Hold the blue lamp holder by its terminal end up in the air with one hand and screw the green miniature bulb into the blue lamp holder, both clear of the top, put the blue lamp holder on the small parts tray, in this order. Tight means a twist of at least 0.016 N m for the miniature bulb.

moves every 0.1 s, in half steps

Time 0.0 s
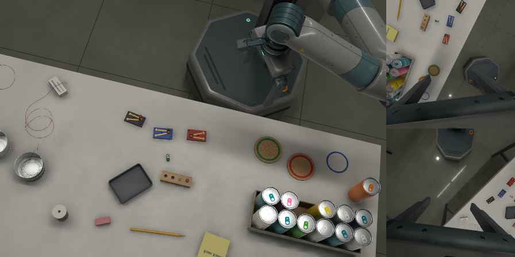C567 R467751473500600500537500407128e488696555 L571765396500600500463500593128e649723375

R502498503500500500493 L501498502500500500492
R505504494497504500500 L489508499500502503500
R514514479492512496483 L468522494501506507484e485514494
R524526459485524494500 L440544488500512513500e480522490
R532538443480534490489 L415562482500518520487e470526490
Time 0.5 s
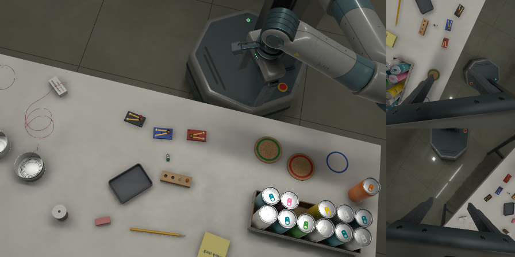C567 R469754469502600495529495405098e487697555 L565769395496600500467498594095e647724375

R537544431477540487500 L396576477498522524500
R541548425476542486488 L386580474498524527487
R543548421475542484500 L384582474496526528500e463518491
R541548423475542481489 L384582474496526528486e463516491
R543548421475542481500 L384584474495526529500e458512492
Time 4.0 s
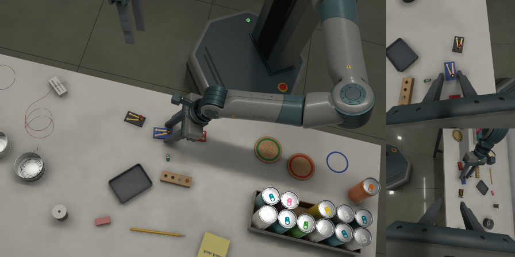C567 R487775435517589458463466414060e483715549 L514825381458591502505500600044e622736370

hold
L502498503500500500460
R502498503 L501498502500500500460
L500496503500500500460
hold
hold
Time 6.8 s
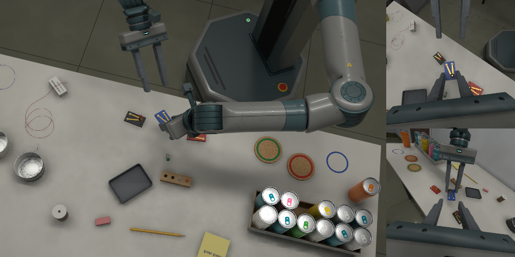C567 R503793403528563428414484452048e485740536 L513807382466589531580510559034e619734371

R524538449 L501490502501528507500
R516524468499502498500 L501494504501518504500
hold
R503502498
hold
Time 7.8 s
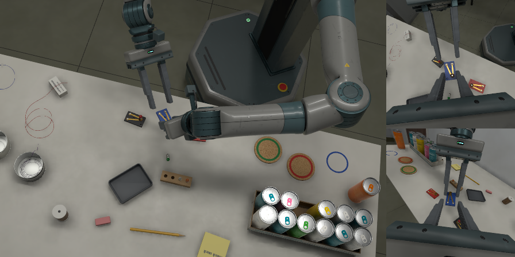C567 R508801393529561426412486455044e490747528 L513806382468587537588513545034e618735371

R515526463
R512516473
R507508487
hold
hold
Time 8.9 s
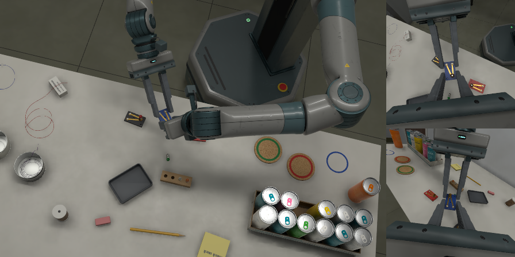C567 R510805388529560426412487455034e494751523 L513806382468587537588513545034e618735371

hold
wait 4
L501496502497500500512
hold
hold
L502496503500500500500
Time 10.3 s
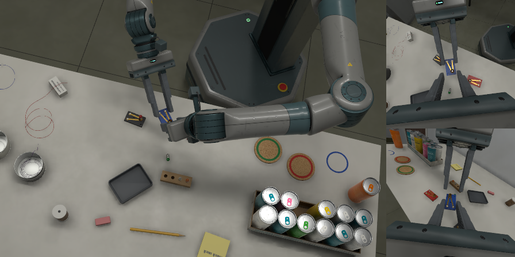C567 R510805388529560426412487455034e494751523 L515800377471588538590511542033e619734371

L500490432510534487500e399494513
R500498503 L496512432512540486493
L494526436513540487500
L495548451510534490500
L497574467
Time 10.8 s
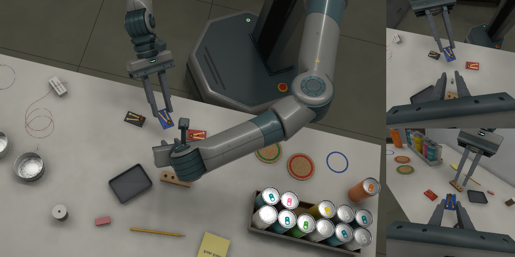C567 R509805388529560426412487455034e494751523 L514804364489585551598501519026e597735373

L499586483
L502584493
L502560499e475530507
L501534502
hold
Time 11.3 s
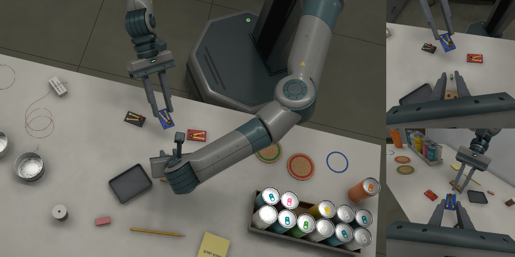C567 R510805388529560426412487455034e494751523 L514818362491585551599500516026e590743375

L502502503500500500500
hold
hold
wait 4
L502496506
hold
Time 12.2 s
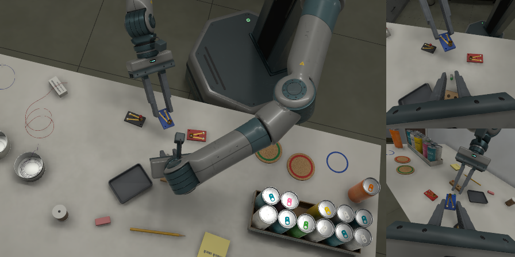C567 R510805388529560426412487455034e494751523 L514818362491585552599500516026e589743375

hold
hold
hold
L502512503500506500497
L502528503500512500500
L502540503500518500497
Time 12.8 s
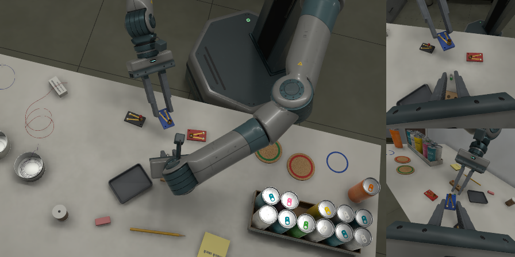C567 R510805388529560426412487455034e494751523 L514820362493585552599500513020e588744376

L502540503500518500500
L502528503
L504514505
L502504503500502500500
hold
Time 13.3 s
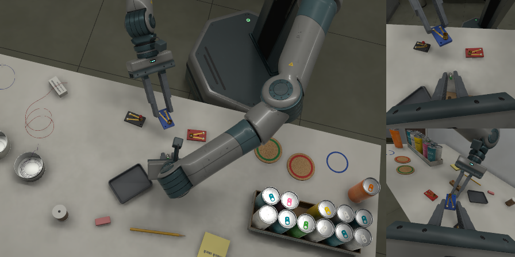C567 R510805388529560426412487455034e494751523 L514825362497585553600500506020e583748378

hold
hold
hold
L504496505500500500497
hold
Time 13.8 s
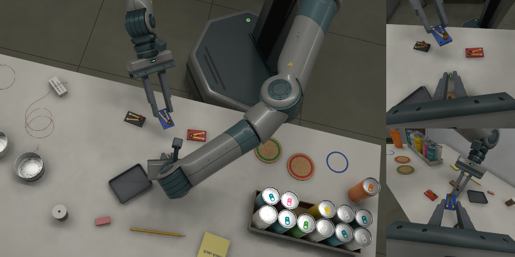C567 R510805388529560426412487455034e494751523 L514826362497585553600500506017e583748378

L502496503500500500497
hold
L502496503500500500497
hold
L502498503498500501497
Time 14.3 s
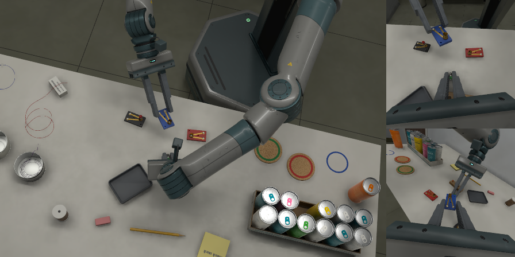C567 R509805388529560426412487455034e494751523 L514825362497585553600500506011e583748378

hold
hold
L502496503500500500500
hold
hold
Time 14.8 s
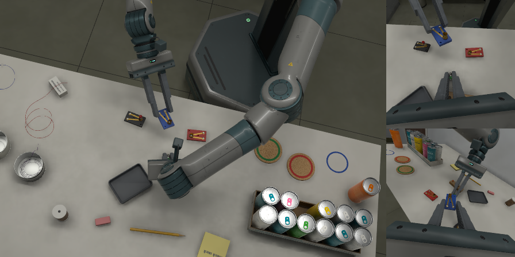C567 R509805388529560426412487455034e494751523 L514825362497585553600500506010e583748378

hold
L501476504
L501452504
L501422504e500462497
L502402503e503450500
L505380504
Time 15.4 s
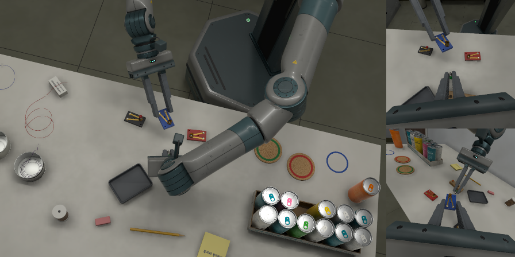C567 R510805388529560426412487455034e494751523 L514816362497585553600500506010e585743377

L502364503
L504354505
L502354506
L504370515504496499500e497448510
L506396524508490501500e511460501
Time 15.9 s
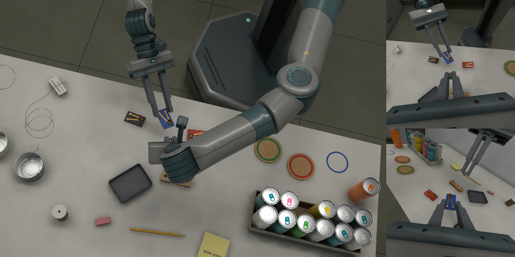C567 R509805388529560426412487455034e493751523 L514789363496585553600501506010e587731377

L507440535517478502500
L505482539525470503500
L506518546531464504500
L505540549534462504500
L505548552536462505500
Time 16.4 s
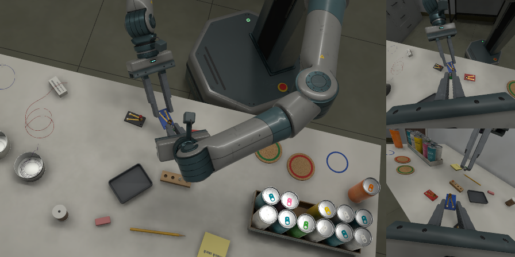C567 R510805388529560426412487455034e494751523 L515785370483575563597500526010e599732373

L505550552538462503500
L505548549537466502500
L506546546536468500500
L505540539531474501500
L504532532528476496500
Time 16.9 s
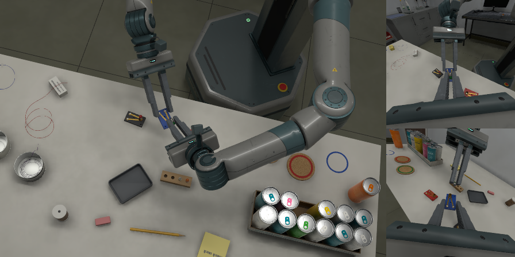C567 R510805388529560426412487455034e493751523 L515795379466558574588492546010e612742371

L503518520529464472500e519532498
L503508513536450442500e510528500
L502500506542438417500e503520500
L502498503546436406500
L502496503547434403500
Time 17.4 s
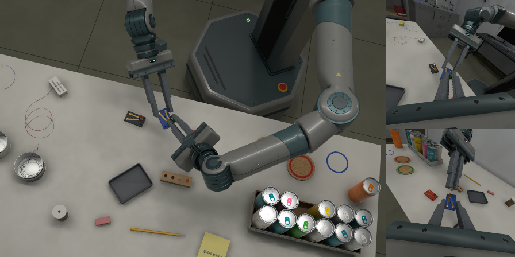C567 R510805388529560426412487455034e494751523 L516797381461553575558450565010e616746370

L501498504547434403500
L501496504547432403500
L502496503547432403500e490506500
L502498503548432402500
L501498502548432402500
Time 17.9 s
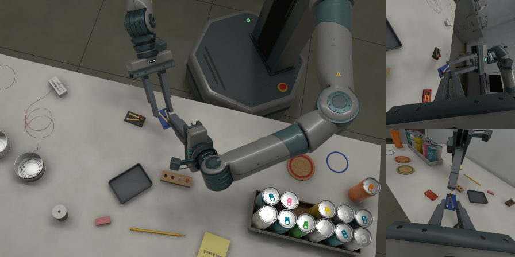C567 R510805388529560426412487455034e494751523 L516797382462553576481415550010e616746370

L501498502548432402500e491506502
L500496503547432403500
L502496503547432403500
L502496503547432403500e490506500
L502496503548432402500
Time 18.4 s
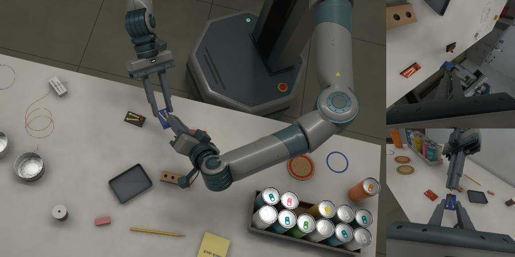C567 R510805388529560426412487455034e493751523 L516797381462553576418443498010e616746370

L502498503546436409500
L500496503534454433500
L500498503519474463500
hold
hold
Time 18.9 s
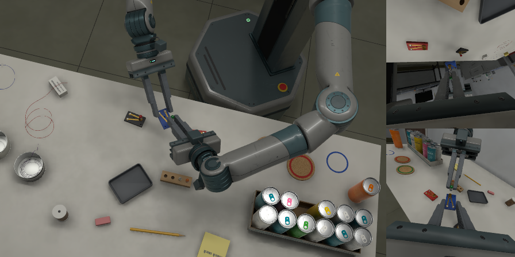C567 R510805388529560426412487455034e494751523 L516797382462553576408486464010e615746370

hold
hold
L501502504505500504500
L498508507511500504500
L498512507514502505500
L498512507512502506500e477534503
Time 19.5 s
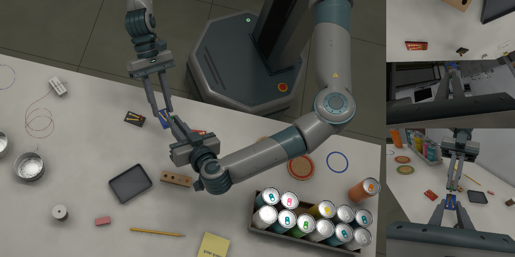C567 R510805388529560426412487455034e494751523 L515799382461549578408486463010e614748371

L498510507508502504500
L499510506
L501508504
L500508503e487520503
hold
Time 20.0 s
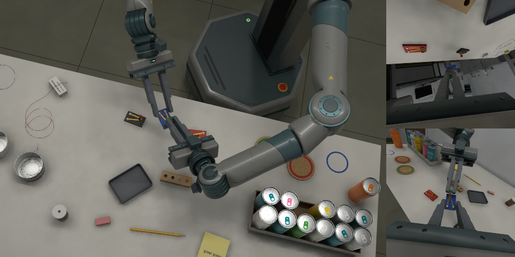C567 R510805388529560426412487455034e493751523 L515801382461545580408486463010e613751371

L500504503500502500500
L502500503499510498500
L502498503497522500500e437518511
L501498504494534499500
L501498504494538499500
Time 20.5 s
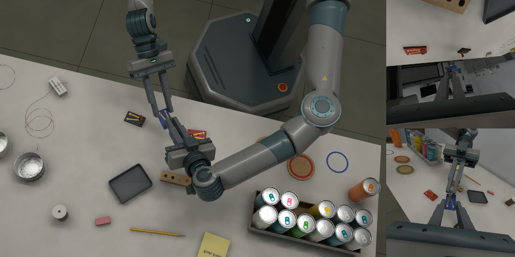C567 R510805388528561426412487455034e494750523 L515802382467546583406486470010e606754372

L501498504494538499500
L502498506494534499500
hold
L504496505497512500500
hold
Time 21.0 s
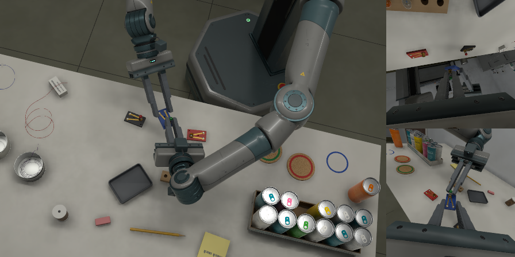C567 R509805388529561426412487455034e494751523 L514802382487548586401486492010e591755375

hold
hold
L501498504
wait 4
L502500503
hold
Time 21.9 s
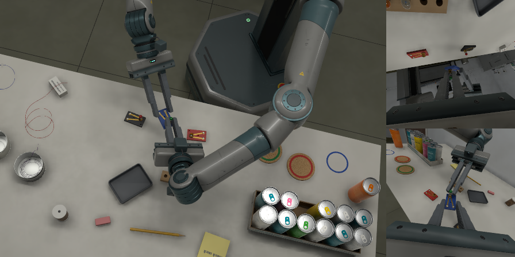C567 R510805388529561426412487455034e494751523 L515802382487549586401486493010e591755376

hold
hold
L501500504500500500508
hold
hold
hold
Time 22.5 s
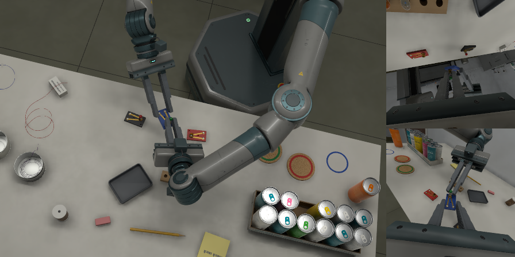C567 R509805388529561426412487455034e494751523 L514802382487548587401486493010e590755376

hold
hold
hold
L502496503
L502496503496500501500
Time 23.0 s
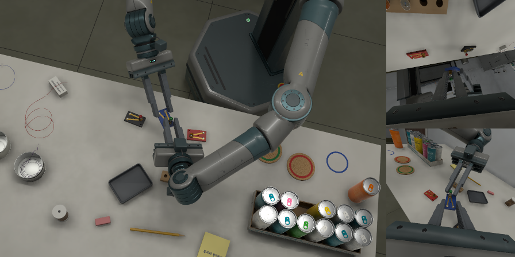C567 R510805388529560426412487455034e494751523 L514802382487548587401486493018e590755376

L502494503484498499500
L502494503470496500500
L504492502459494499500
L503492500453494498500
L503492500453494498500
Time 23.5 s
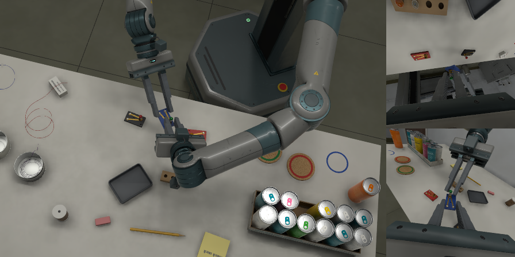C567 R510805388529560426412487455034e494751523 L515802382486567573401486494018e599749373

L500492500453494498500
L501492502453492498500
L501492502452492500500
L502494503453492498500
L502494503453494498500e519466498
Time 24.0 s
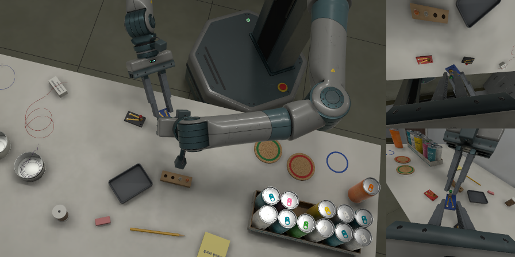C567 R510805388529560426412487455034e494751523 L515801382484587547401486493018e608742371

L501494504453494498500
L500494503453494498500
L502494503453494498500
L502496503453494498500
L501496504453494498500
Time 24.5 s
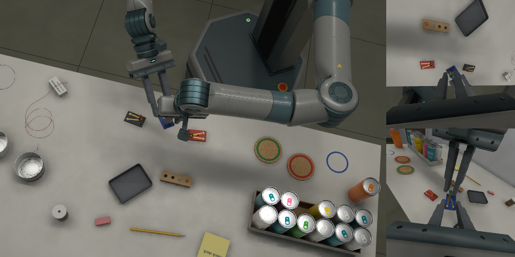C567 R510805388529560426412487455034e494751523 L515801382485597519401486494018e611736371

L501494504456488499500
L501496504472458496500
L501496504492424499500
L501496502507398499500e491494502
L501498502514386502500
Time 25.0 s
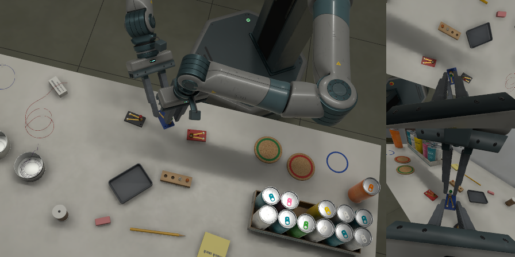C567 R510805388529560426412487455034e494751523 L515801382486599498411486457018e609734371

L501496502517384502500
L501498504517388502500
L501498504512418503500
hold
hold
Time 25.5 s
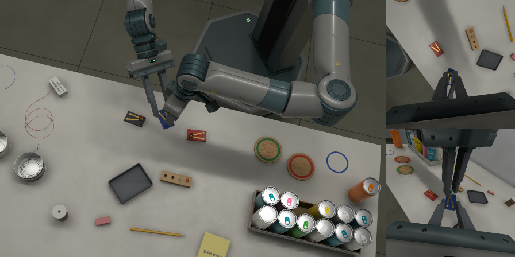C567 R510805388529560426412487455034e494751523 L515801382486599498451491413018e609734371

L501496502500496500500
hold
L501496502500500500497
hold
L502498503500500500497
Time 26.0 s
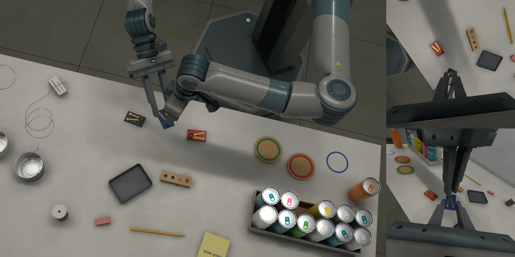C567 R510805388529560426412487455034e494751523 L515800382486599498452491413015e609734371

hold
L501498504500500500497
hold
L500496503499508498500
L500498503493546498500e496494501
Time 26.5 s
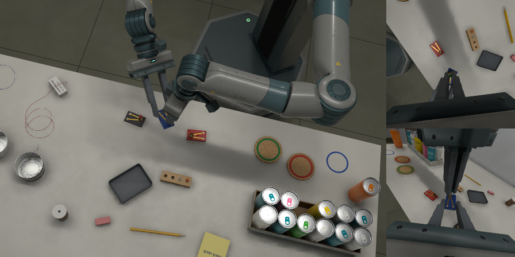C567 R509805388529560426412487455034e493751523 L515800382486599498450491414010e609734371

L501498502486590498500
L501498502482626499500
L502498503479642499500
L502498503479648499500e496500501
L501498504478648497500
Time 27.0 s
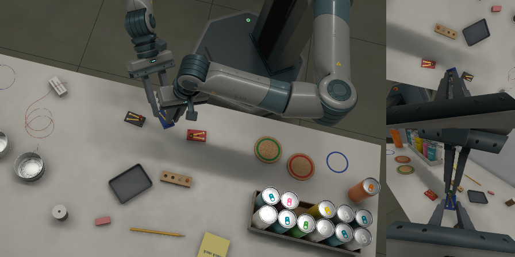C567 R510805388529560426412487455034e494751523 L515801382486599498402485484010e609734371

L500498503479648496500
L501498504479648496500
L502498503479648496500e497504500
L502498503479648499500
L502498503479648499500
